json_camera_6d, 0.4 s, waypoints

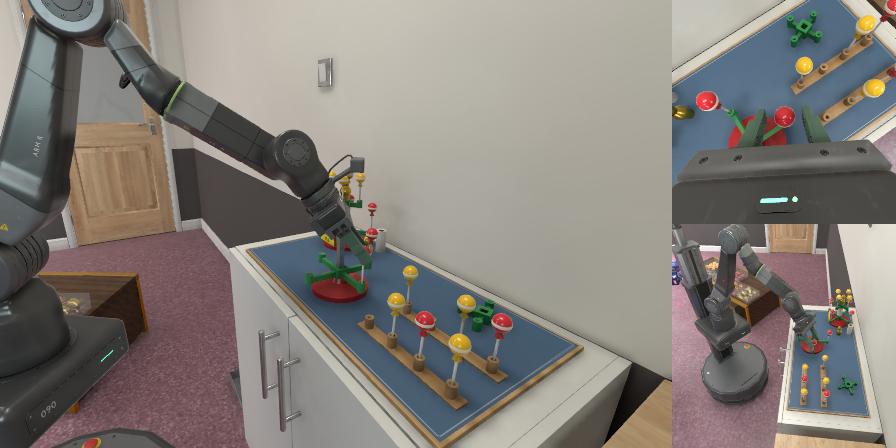R 52 53 653, 59 76 28, 4 32 -95, 47. Base. Camera 378, 2 -95 -32
{"arm": {"position": [0.052, 0.053, 0.653], "rotation": [0.810, -0.565, -0.158, 0.041, 0.323, -0.946], "gripper": 0.047}, "base": [0.000, 0.000, 0.000]}

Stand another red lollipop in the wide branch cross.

{"arm": {"position": [0.051, 0.049, 0.652], "rotation": [0.810, -0.565, -0.158, 0.041, 0.323, -0.946], "gripper": 0.047}, "base": [0.000, 0.000, 0.000]}
